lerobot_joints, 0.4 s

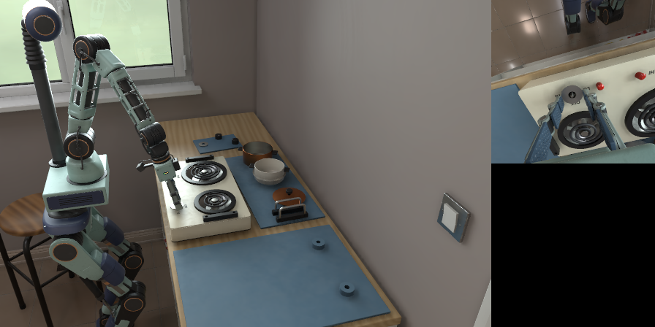R joints 2 12 -41 132 30 33 -66, 351 -214 102, 21 0 -98, -1 100 0, 46. Torso joints 353. Base. Camera 268 -1572 1009, 21 84 -49, 97 -25 0
{"j1.pos": 1.7, "j2.pos": 12.3, "j3.pos": -40.6, "j4.pos": 131.8, "j5.pos": 30.2, "j6.pos": 33.2, "j7.pos": -66.4, "grip.pos": 33, "t1.pos": 353.2, "forward.pos": 0.0, "left.pos": 0.0, "turn_left.pos": 0.0}

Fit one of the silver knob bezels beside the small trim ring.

{"j1.pos": 2.7, "j2.pos": 13.3, "j3.pos": -39.7, "j4.pos": 132.2, "j5.pos": 32.1, "j6.pos": 32.2, "j7.pos": -68.3, "grip.pos": 26, "t1.pos": 353.2, "forward.pos": 0.0, "left.pos": 0.0, "turn_left.pos": 0.0}
